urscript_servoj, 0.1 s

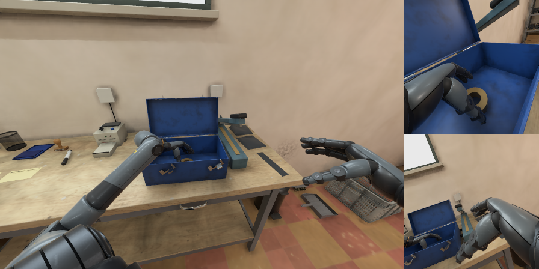R joints 28 28 2 122 -111 68 -134, 487 -13 1150, 1 88 -47, 95 14 28, 96, tips 17 -13 122, 29 106 123, 6 107 125, -18 107 121. L joints -13 50 25 123 64 -66 30, 507 419 933, 20 -41 -89, -97 -22 -12, 90, tips 16 6 124, 28 -100 125, 6 -100 124, -17 -99 121. Torso joints 587. Camera 124 52 1368, 71 50 -49, 58 -82 0
servoj([0.4932, 0.4870, 0.0315, 2.1233, -1.9433, 1.1813, -2.3417]) # right
rq_move(0) # right
set_thumb([0.017, -0.013, 0.122]) # right
set_index([0.029, 0.106, 0.123]) # right
set_middle([0.006, 0.107, 0.125]) # right
set_ring([-0.018, 0.107, 0.121]) # right
servoj([-0.2244, 0.8691, 0.4306, 2.1489, 1.1188, -1.1543, 0.5154]) # left
rq_move(17) # left
set_thumb([0.016, 0.006, 0.124]) # left
set_index([0.028, -0.100, 0.125]) # left
set_middle([0.006, -0.100, 0.124]) # left
set_ring([-0.017, -0.099, 0.121]) # left
set_torso([0.587])

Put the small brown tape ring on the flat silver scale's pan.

servoj([0.5260, 0.4909, 0.0387, 2.1167, -1.9421, 1.2006, -2.3201]) # right
servoj([-0.2157, 0.8832, 0.4457, 2.1543, 1.1329, -1.1721, 0.5278]) # left
rq_move(18) # left
set_middle([0.006, -0.100, 0.125]) # left
set_ring([-0.017, -0.100, 0.121]) # left
set_torso([0.565])
